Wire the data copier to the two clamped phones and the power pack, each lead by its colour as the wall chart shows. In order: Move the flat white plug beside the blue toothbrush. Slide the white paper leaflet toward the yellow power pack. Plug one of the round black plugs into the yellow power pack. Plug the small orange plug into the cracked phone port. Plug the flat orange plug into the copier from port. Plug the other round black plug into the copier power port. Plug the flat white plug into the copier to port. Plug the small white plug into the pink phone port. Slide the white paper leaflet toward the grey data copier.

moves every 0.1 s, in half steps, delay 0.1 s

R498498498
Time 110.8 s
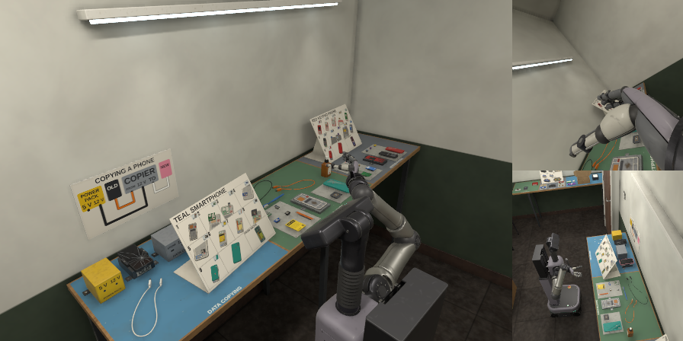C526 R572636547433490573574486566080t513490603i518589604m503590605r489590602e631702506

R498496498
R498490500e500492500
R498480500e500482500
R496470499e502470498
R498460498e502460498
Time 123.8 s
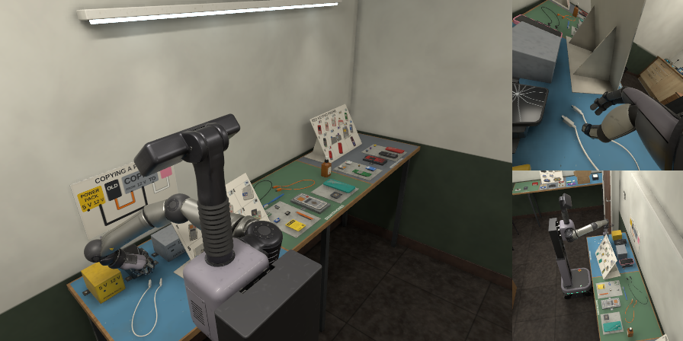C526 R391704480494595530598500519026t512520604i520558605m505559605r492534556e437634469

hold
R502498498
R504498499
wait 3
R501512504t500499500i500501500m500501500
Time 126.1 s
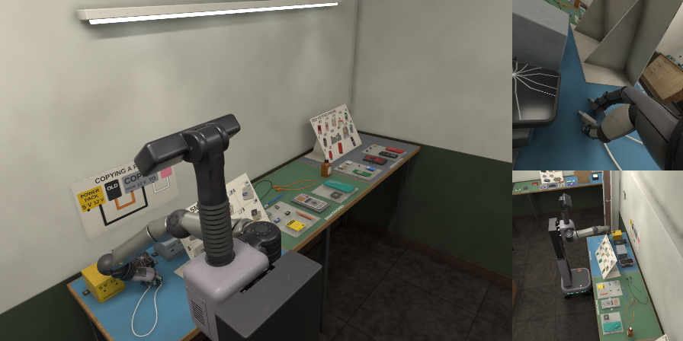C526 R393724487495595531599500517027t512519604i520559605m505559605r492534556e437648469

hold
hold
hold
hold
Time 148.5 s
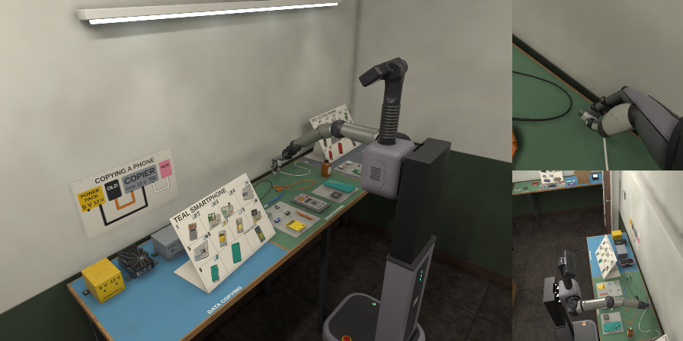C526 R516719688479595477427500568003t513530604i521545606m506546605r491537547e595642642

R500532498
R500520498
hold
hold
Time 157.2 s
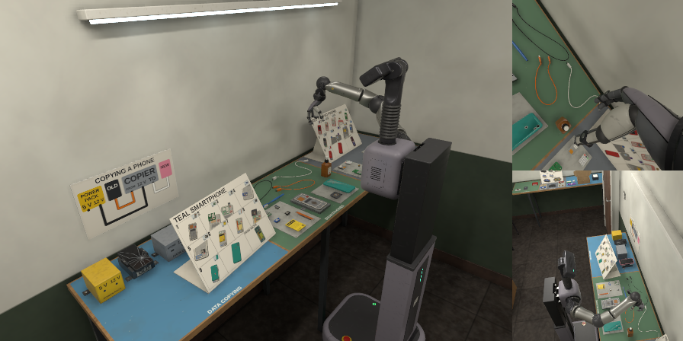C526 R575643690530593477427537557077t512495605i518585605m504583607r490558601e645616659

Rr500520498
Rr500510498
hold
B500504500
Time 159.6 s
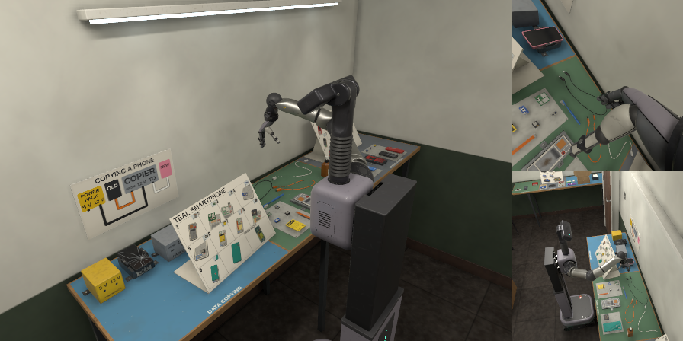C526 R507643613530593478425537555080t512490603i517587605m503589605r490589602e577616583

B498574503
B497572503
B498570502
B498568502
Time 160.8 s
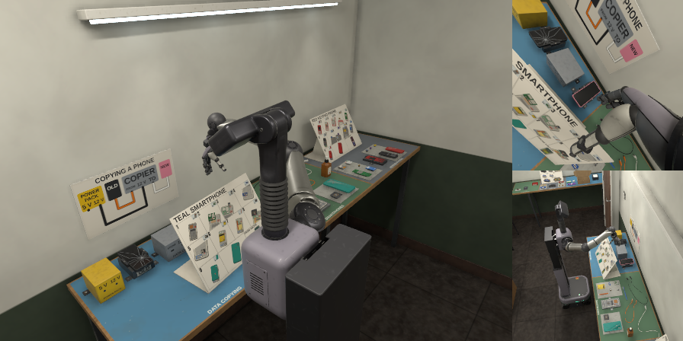C526 R452643549531593479424537554080t512490603i517587605m503589605r490589602e523616521

B499529501
B499523501
B499516500
B500510500
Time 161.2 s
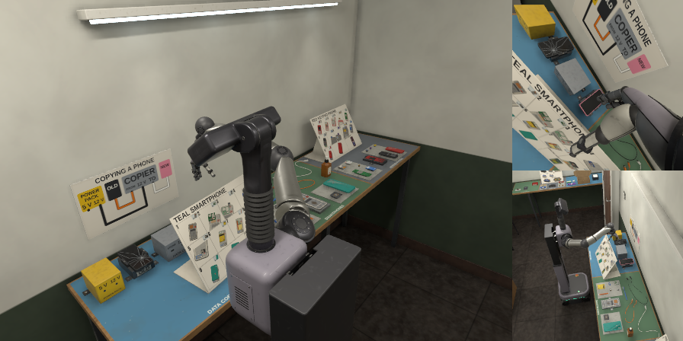C526 R443643538531593479424538553080t512490603i517587605m503589605r490589602e514616509

hold
hold
hold
hold
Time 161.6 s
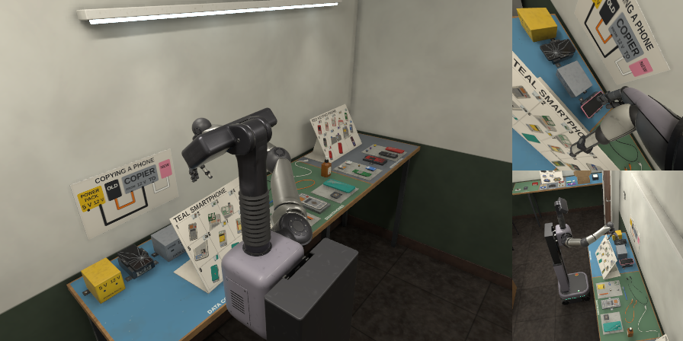C526 R442643537531593479424538553080t512490603i517587605m503589605r490589602e514616509

hold
hold
hold
hold
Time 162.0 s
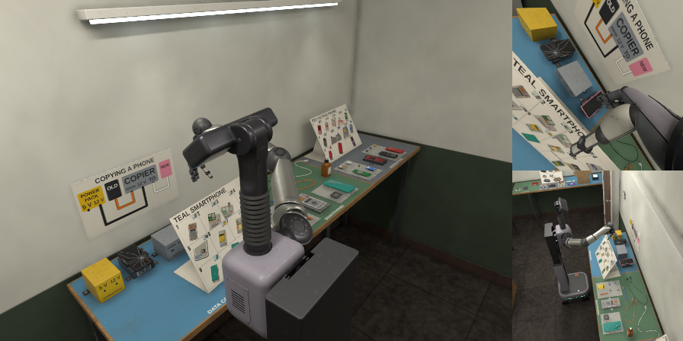C526 R443643537531593479424537553080t512490603i517587605m503589605r490589602e514616509

R503514507500502500500t500507501i500497500m500496500r500497500
R506528515500504500500t500515501i500489500m500488500r500489500
R508542524500506500500t500515501m500488500r500489500
R508542524500506500500t500511500i500493499m500488500r500489500
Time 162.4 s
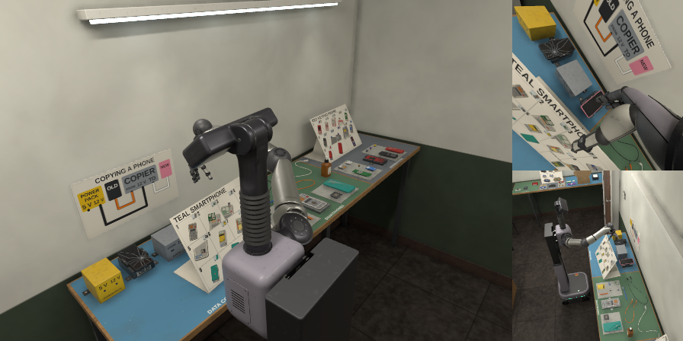C526 R443646539530593478425538554067t512500605i517578607m503582605r490582602e514618510

R507528517t500504500i500491499m500488500r500489500
R503512507t500506500i500495500m500495500r500494500
Rt500504500i500495500m500495500r500496500
Rt500506500m500499500r499497500
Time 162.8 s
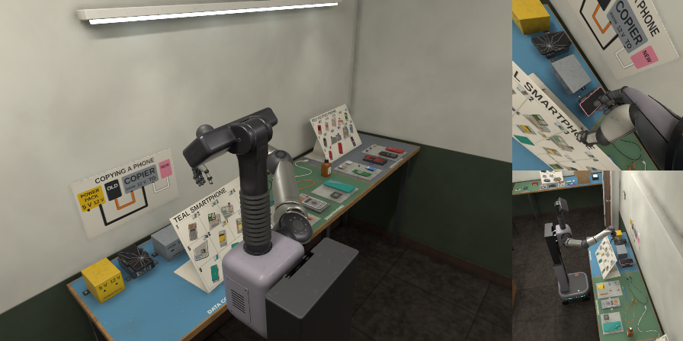C526 R444651542530593477426538556049t512508605i517570605m503570605r490571602e515620510

Rt501517497i500491499m500495499
R501500496t500504500i500497500m500498500r500494500
R503506492i501498500m500497500r500497500
R510518489t500503500i500497500r500496500
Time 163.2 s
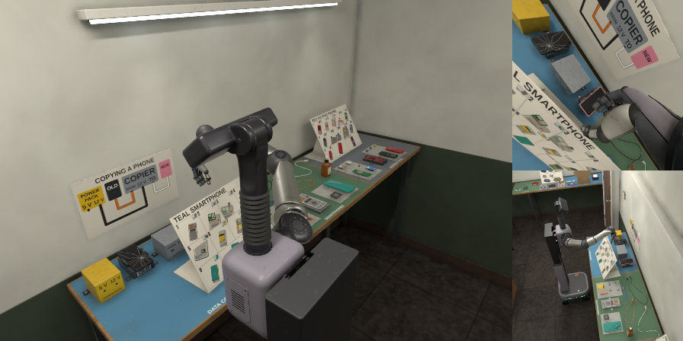C526 R444651542530593477426538556032t513520604i517564605m503567605r489567602e515620510

R517536485t502520495i500488498m500494499
R526550480t500503500i500498500m500499500
R528560476t499492501i500503500m500498500
R529560474i500506501
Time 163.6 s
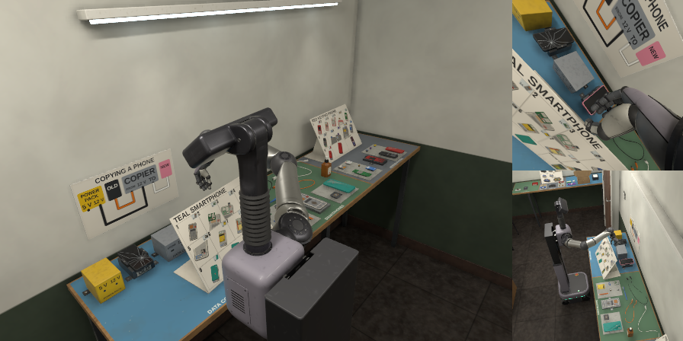C526 R447657540530593477426537556018t514529602i517557604m503563605r489564602e520622511

R522550479t500493501
R515534484
R508518489
hold
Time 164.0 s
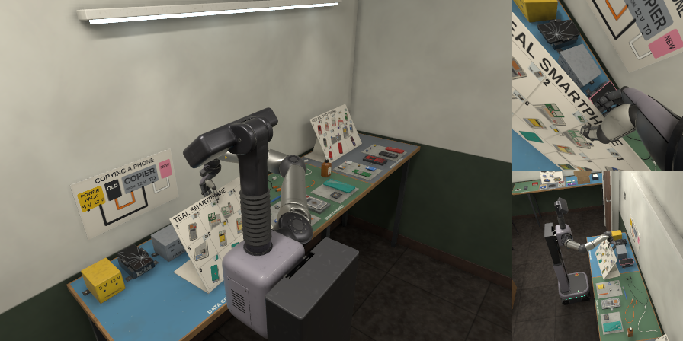C526 R451666537530593477426537556033t512516605i517563605m503562605r489564602e526626512

hold
R500500498
hold
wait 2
Rt500506500i500495500m500496500r500494500
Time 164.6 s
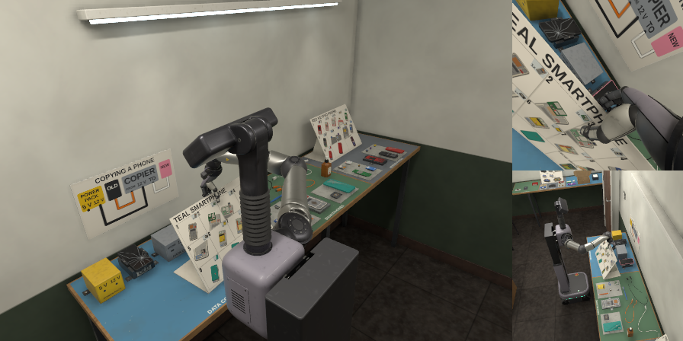C526 R452668536530593477426538556034t513516605i517563605m503562605r489564602e527626512

hold
Rt500506500i500495500m500496500r500494500
Rt500505500i500495500m500496500r500494500
Rt500504500i500495500m500496501r500494500
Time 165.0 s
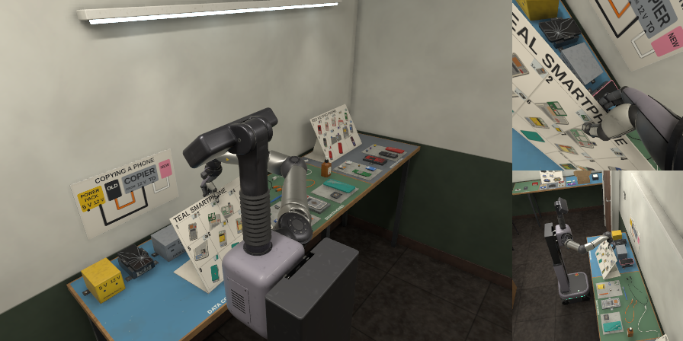C526 R452668536530593477426538556021t513523605i517557605m504557605r489556603e527626512

Rt500504500i500495500m500496500r500494500
Rt500505500i500495500m500495500r500494500
Rt500505500i500495500m500495500r500494500
Rt500505500i500495500m500495500r500494500
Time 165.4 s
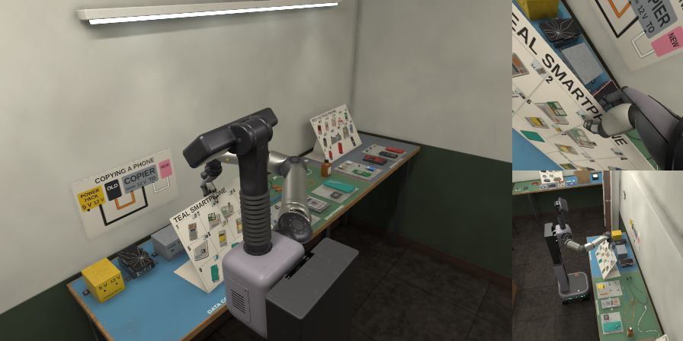C526 R452668536530593477426538556011t513528605i517551605m504552605r489549603e527626512

Rt500505500i500495500m500495500r500494499
Rt500505500i500494500m500495500
Rt500500499i500494500m500495500r500497500
Rm500495500r500499500
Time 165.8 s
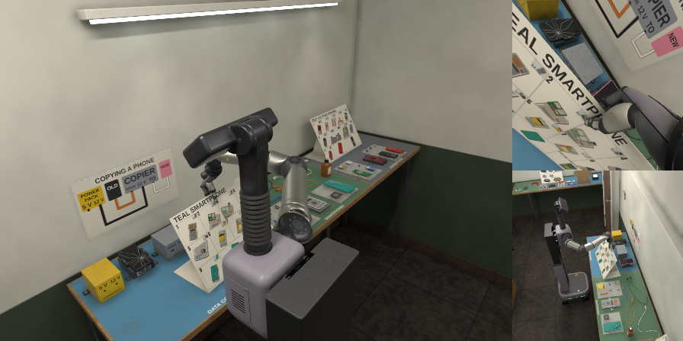C526 R452668536530593477426538556002t513531605i517545606m504546605r489544602e527626512

Rt502519493i499491496m500496498r501497499
R500498498t504535482i499483490m500493495r501494497
Rt507544470i498477485m501490492r502493497
Ri499476485m501489493r502492496
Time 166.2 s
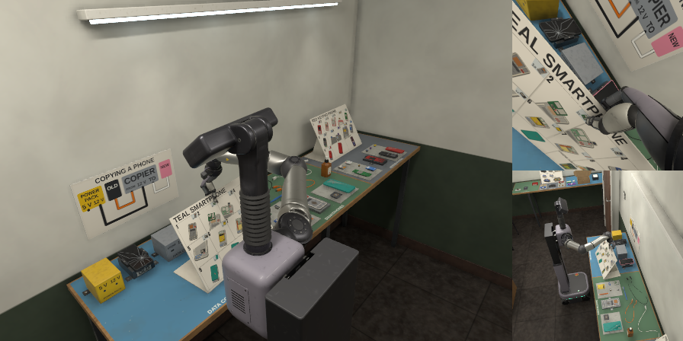C526 R452668536530593477426538556000t513534604i517543605m503544605r489544603e527626512

Rt507540471
hold
Rt506540472m501488493
R505494493
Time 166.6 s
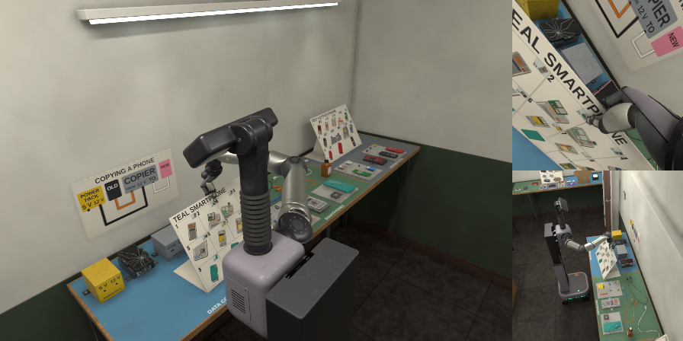C526 R452668537530593477426538556000t513535604i517543605m504544604r490544603e527626512

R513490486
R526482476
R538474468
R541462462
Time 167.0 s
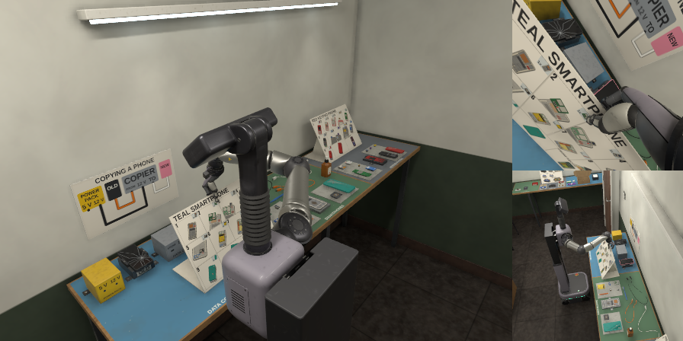C526 R455666534530593477426537556000t513535604i517544605m502544604r490543602e530627512

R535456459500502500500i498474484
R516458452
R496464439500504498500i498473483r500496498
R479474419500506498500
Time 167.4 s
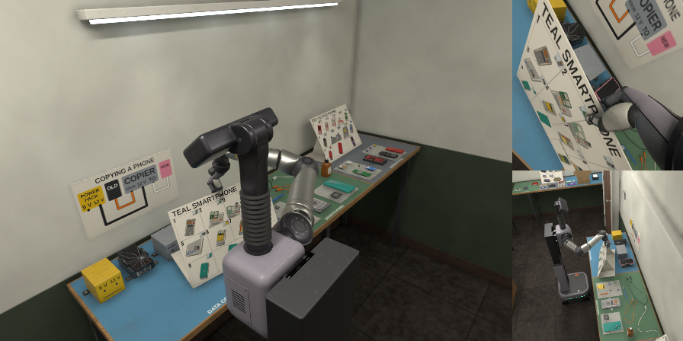C526 R460659526529593477427537557000t518537604i517546606m502541603r491538600e536626510

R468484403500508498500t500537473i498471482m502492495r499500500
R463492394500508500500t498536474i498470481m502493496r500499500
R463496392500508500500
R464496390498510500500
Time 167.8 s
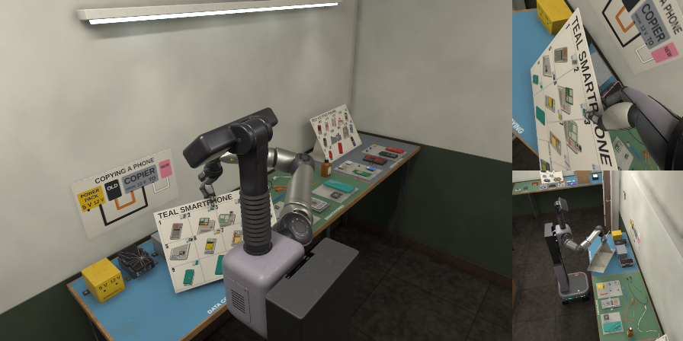C526 R454657508528593476429537561000t520539603i517547606m504540603r490537600e532622510

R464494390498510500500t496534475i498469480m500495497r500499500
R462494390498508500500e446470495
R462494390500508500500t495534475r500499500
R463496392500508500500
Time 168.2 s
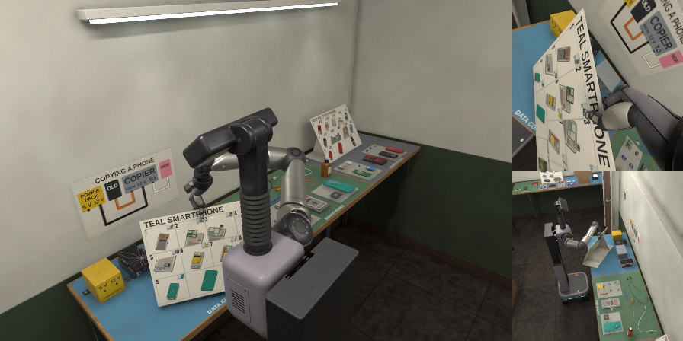C526 R447657489527593474433537564000t520539603i517547606m504540603r490536600e523616509

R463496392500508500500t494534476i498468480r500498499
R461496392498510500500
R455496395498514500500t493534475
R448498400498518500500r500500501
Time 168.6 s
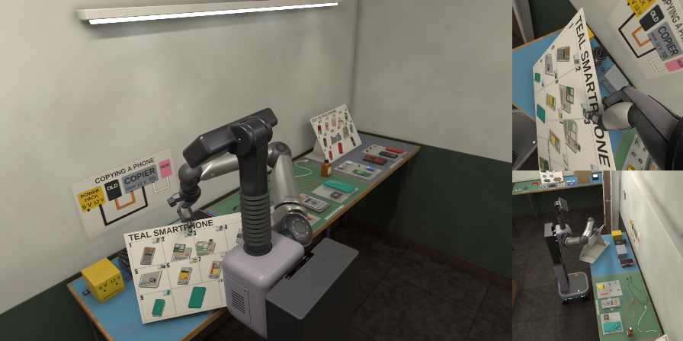C526 R440657470526593473437537568000t520539603i517547606m504540603r490534599e510608504

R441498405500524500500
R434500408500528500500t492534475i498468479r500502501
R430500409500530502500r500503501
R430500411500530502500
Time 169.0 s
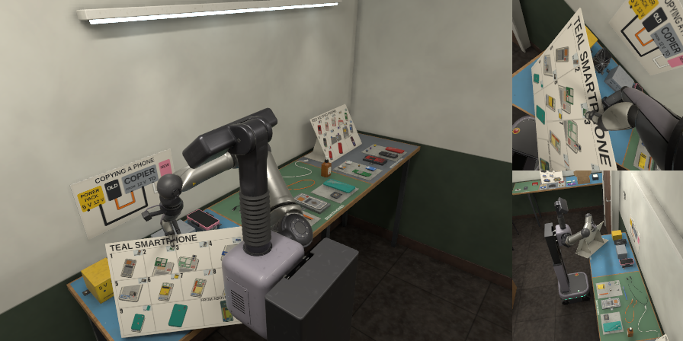C526 R429657454521593469449537578000t519539603i517547606m503540603r490536600e493602494

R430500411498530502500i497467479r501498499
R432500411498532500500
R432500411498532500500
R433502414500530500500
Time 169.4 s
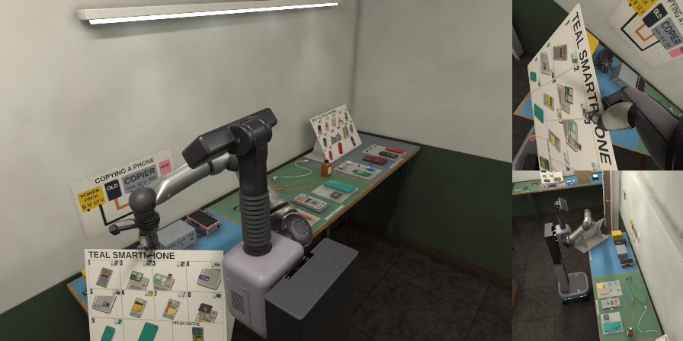C526 R417657440516593466463538585000t519539603i517547606m503541603r491535600e481600484

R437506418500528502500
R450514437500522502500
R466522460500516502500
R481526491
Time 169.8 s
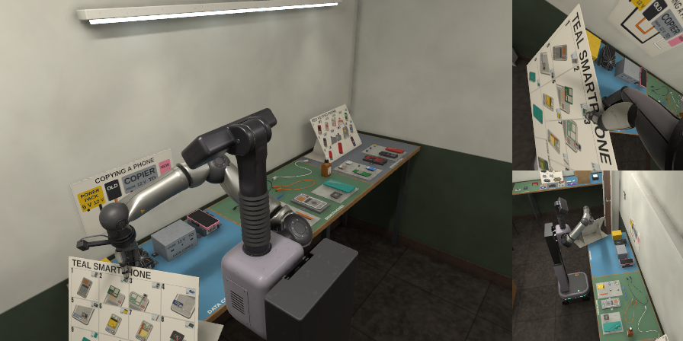C526 R406659426510593464477537590000t519539603i517547606m503541603r491535600e468601469

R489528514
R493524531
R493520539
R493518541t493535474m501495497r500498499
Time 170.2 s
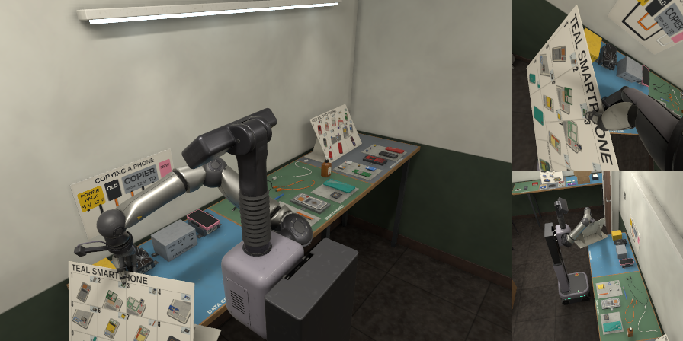C526 R404665430508593464479537590000t519538603i518547606m503541603r491535600e466604469

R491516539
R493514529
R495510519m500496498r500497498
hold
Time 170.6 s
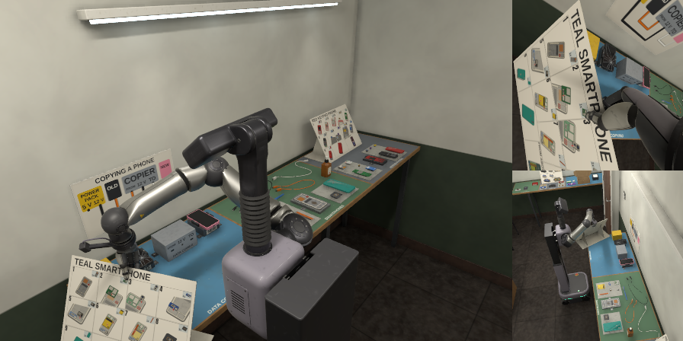C526 R403667435508593463479538590000t519538603i518547606m505542604r491536600e466605472

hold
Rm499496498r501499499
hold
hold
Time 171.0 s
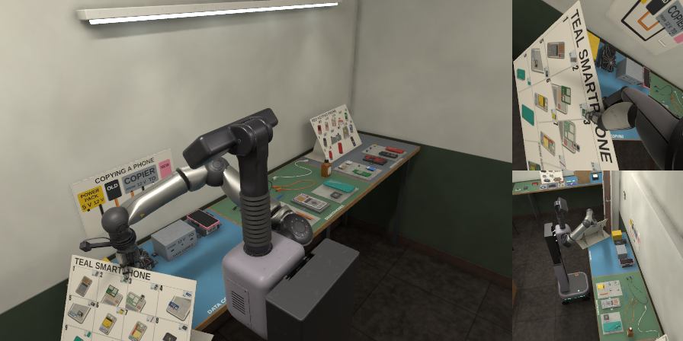C526 R403667436508593463479538590000t519538603i518547606m504542604r490536600e467606473

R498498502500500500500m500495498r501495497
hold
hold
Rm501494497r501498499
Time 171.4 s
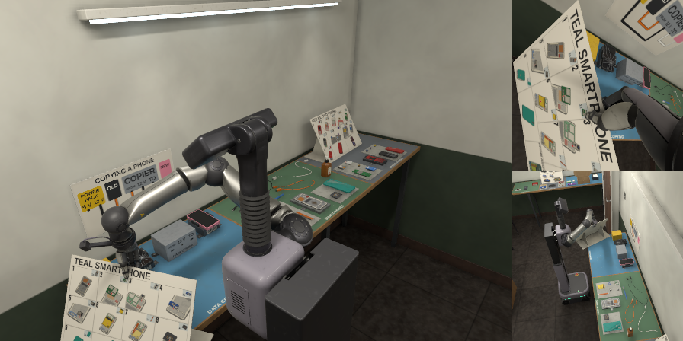C526 R402667436508593463479538590000t518538603i518547606m503542604r490536600e467606473

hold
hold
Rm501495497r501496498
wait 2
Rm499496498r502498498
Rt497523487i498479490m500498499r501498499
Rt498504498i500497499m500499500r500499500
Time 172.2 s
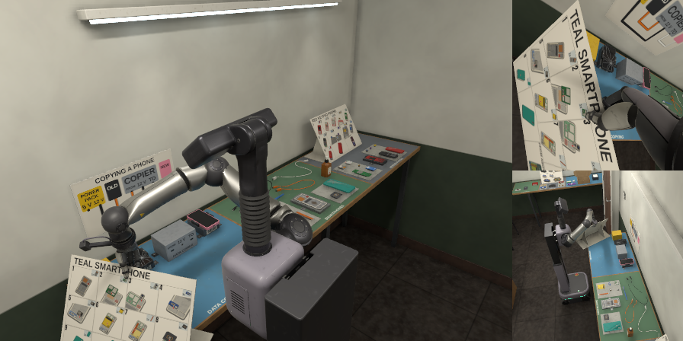C526 R402667436508593463478538590000t519539603i518547606m504542604r490536600e467606473

Rt500498500i500502500m500501500r499501500
Rt499498500i500502500m501503500r499503500
Rt499497500i500503500m501504500r499505501
Rt498494500i500505499m501507500r499509501
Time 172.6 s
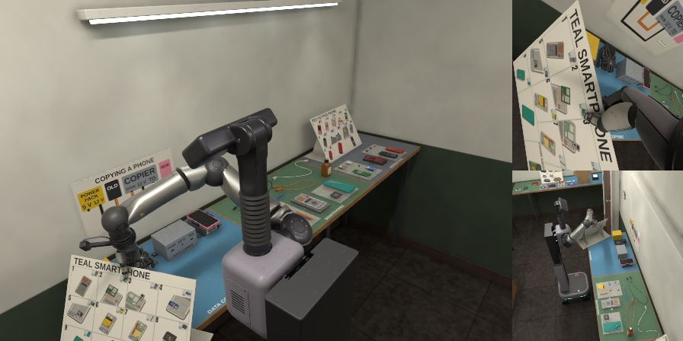C526 R402667436508593463479538590000t520536603i518550607m504544605r489537600e467606473

Rt496483501i499513498m500514500r499521502
Rt495485501i500511499m499513501r500518501
Ri500506500
Rt497495500m499504500r501505500
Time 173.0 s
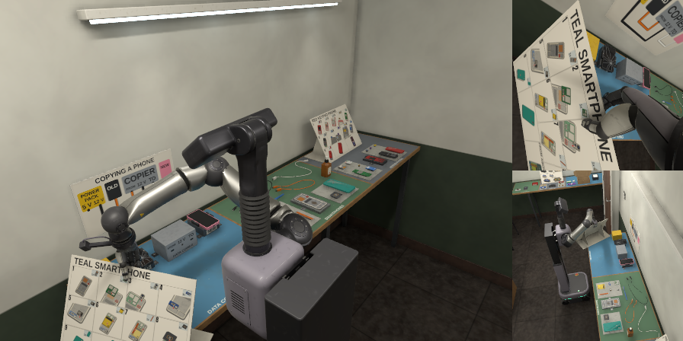C526 R402667436508593463479538590023t516523604i517560605m505557605r488555602e467606473

Rt498498500i500499500r501503500
Rm499501500
hold
hold
hold
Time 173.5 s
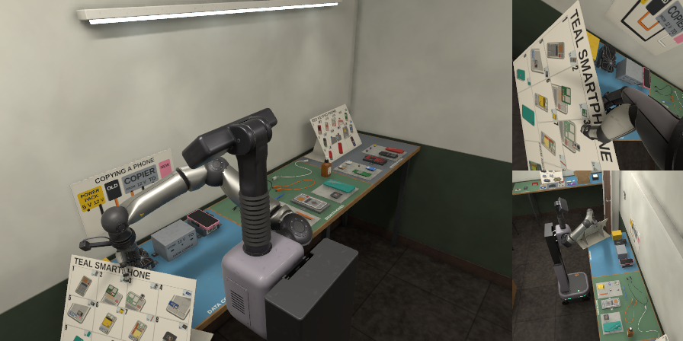C526 R402667436508593463479538590030t513518604i518561605m503561605r489561602e467606473

hold
R502500500
R502500500500502498500
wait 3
R500498502t500495500i500505500m500505500r500505500
R501494508
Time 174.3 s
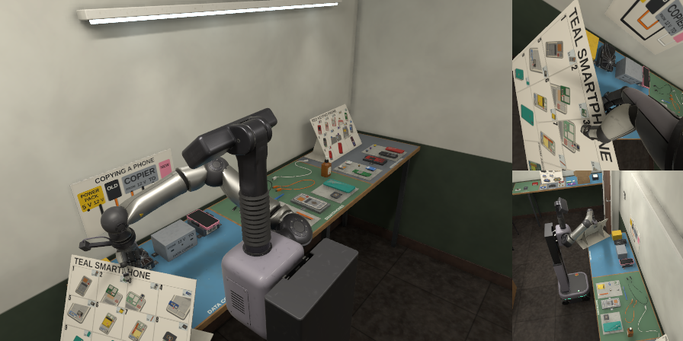C526 R402667436508593463480538590030t513518604i518561605m503561605r489561602e466606472

R498480514
R497464520
R496450526
R495446528
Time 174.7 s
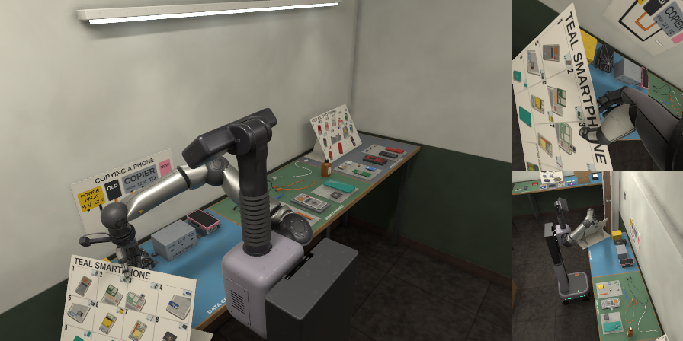C526 R402664439508593463480538590039t513514604i518566605m503566605r489566602e467605473

R493446527
R494452525
R495462519
R498474512
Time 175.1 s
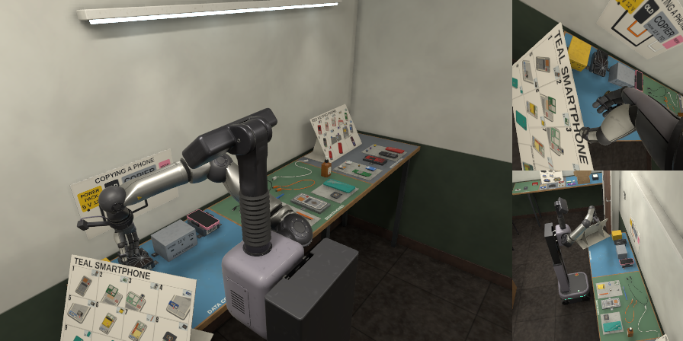C526 R401654444508593463480538590040t513513604i518566605m503566605r489566602e470603474

hold
R500494502
R500498500
hold
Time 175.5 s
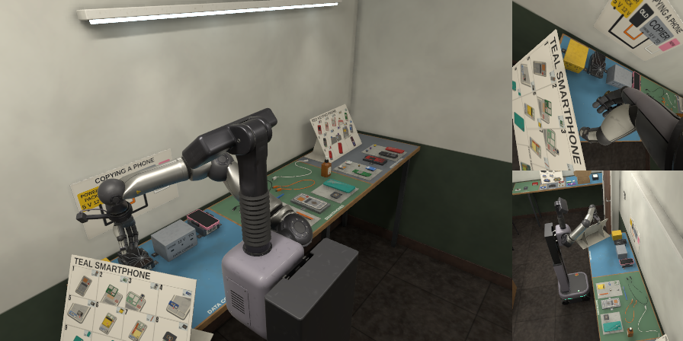C526 R401651445508593463480538590040t513513604i518566605m503566605r489566602e470602474

hold
hold
B500496500
B501490499
B501481499
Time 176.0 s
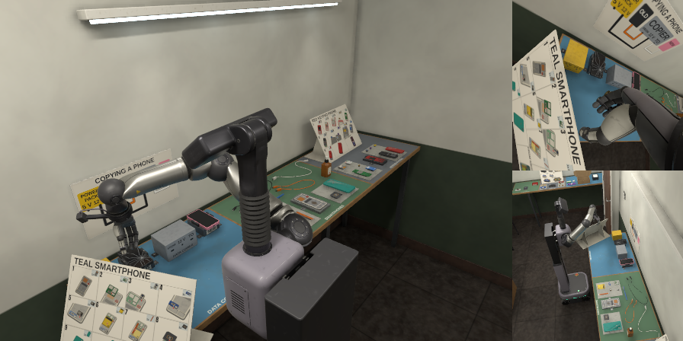C526 R401651446509593463480538590040t513513604i518566605m503566605r489566602e470602474

B501474499
B501466498
B502460498
B502453498
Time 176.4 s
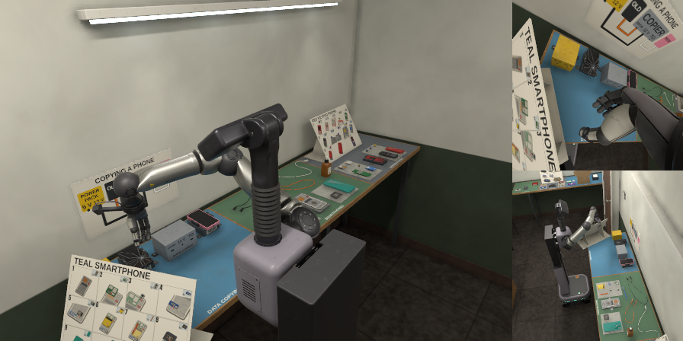C526 R408651456508593463480538591040t513513604i518566605m503566605r489566602e477602483

B503448497
B503443496
B503438496
B503434497
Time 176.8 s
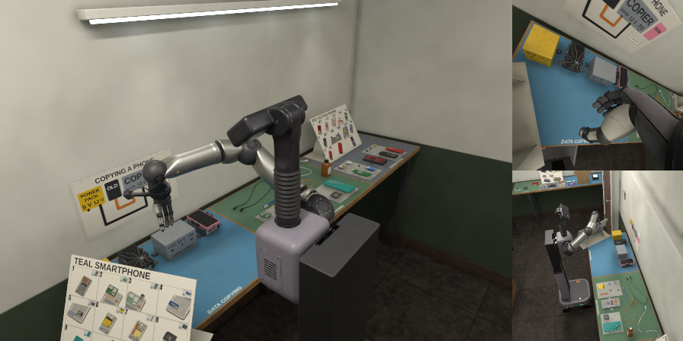C526 R423651475508593463481538591040t513513604i518566605m503566605r489566602e491602500

B503431497
B503429496
B503427496
B503426496
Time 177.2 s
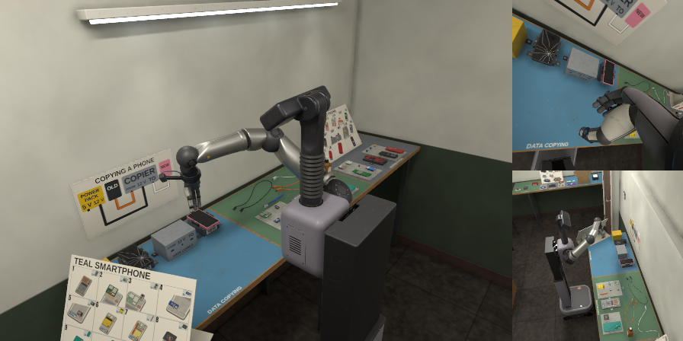C526 R445651503508593463482538591040t513513604i518566605m503566605r489566602e515602530

B503427496
B503428496
B503430496
B503433497
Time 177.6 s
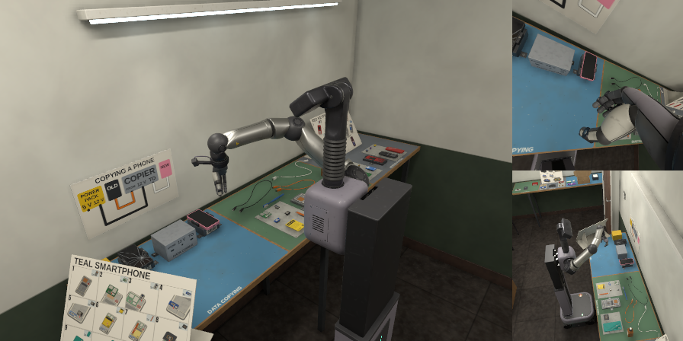C526 R463651525507593463483538591040t513513604i518566605m503566605r489566602e531602548

B503436497
B503440497
B503445497
B503451497
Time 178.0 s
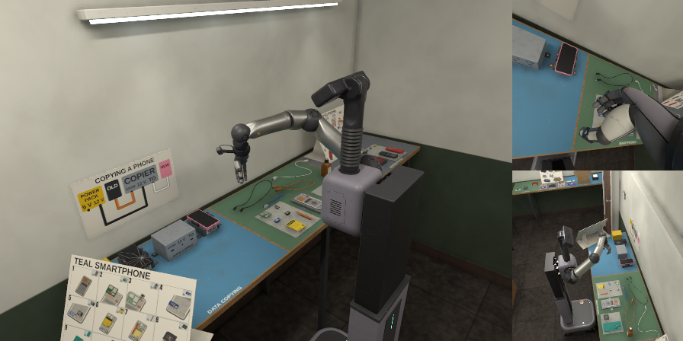C526 R481651546507593463484538591040t513513604i518566605m503566605r489566602e549602569

B502457497
B501464498
B501471499
B501478499
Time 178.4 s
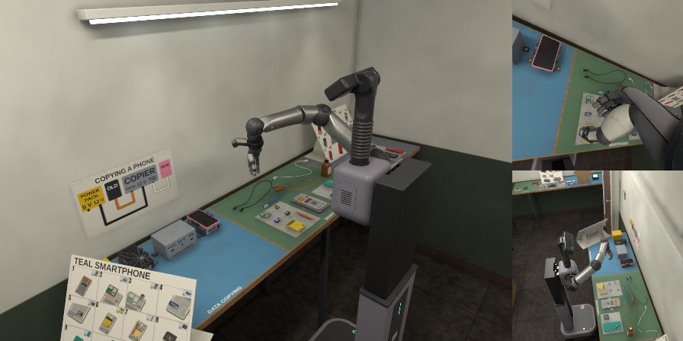C526 R492651561506593463484538591040t513513604i518566605m503566605r489566602e562602584

B501486499
B500493499
hold
hold
